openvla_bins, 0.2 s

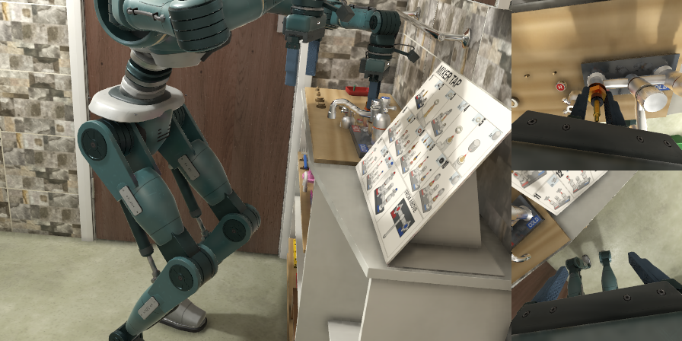R 94 -199 1104, -7 92 38, -41 32 -85, 110. L 312 -181 1427, -7 92 38, -37 33 -87, 27. Base. Camera 1204, 7 -92 -38

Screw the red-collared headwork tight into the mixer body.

128 128 128 128 128 128 255 128 128 128 122 206 160 38 128 128 128
